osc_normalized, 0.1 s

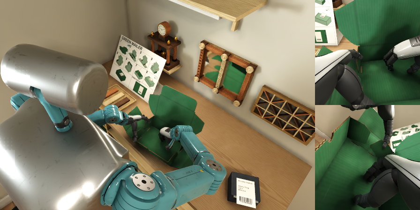R 448 -16 17, 0 -1 -100, 26 96 -1, 45, tips 16 13 124, 21 72 124, 4 74 124. L 392 92 72, 1 -58 -82, -93 -30 21, 96, tips 15 36 106, 22 -125 110, 3 -133 106. Base. Camera -79 -398 1000, 53 44 -73, 64 -77 0

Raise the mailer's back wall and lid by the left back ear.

[0.000, 0.000, 0.000, 0.000, 0.000, 0.000, 0.38, 0.000, 0.000, 0.000, 0.000, 0.000, 0.000, 0.000, 0.000, 0.000, -0.012, -0.006, -0.023, -0.006, -0.049, -0.008, -1.00, 0.000, 0.000, 0.000, 0.000, 0.000, 0.000, 0.008, 0.006, 0.005, 0.000, 0.000, 0.000]
